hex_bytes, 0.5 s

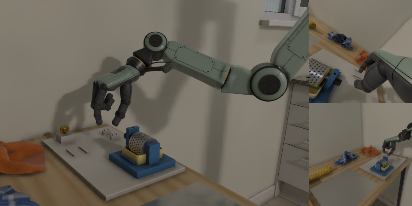R -119 274 819, -14 98 -15, -83 -20 -52, 16, tips 19 32 148, 20 81 150, 8 52 90, -13 48 79. Camera 378, 1 26 97, 100 -5 0

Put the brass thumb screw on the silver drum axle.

56D9E48798C6785A2FBED8027888007F3864801800800800800800800
